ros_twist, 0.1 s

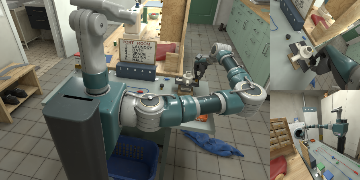R 593 -373 1008, 0 0 -100, 88 48 0, 10, tips 16 29 124, 15 65 125, 6 43 64, -10 42 57, -22 41 52. Base. Camera -380 -223 1558, 80 18 -58, 22 -97 0

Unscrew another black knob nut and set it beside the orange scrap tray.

twist: {linear: {x: 0.003, y: 0.002, z: 0.002}, angular: {x: 0.05, y: 0.00, z: 1.57}}
gripper: {position: 0.000}
thumb: {thumb_x: 0.000, thumb_y: -0.061, thumb_z: 0.010}
index: {index_x: -0.009, index_y: 0.061, index_z: 0.011}
middle: {middle_x: 0.000, middle_y: 0.000, middle_z: 0.000}
ring: {ring_x: 0.000, ring_y: 0.000, ring_z: 0.000}
little: {little_x: 0.000, little_y: 0.000, little_z: 0.000}
cmd_vel: {linear: {x: 0.000, y: 0.000}, angular: {z: 0.00}}
